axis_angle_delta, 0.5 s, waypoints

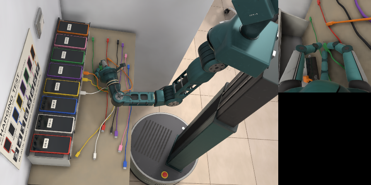R 539 14 20, 63 -55 -54, -38 39 -84, 19, tips 0 -17 152, 15 8 152, -17 10 153. Base. Camera 205 733 1228, 7 -49 -87, -89 -41 17

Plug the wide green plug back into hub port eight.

position: 0.1 -0.2 -0.6; rotation: -0.52 0.53 -0.67 3.6; gripper: 1.9; thumb: 0.0 0.0 0.0; index: 0.1 0.1 0.2; middle: 0.1 -0.1 0.0
base: 0.0 0.0 0.0
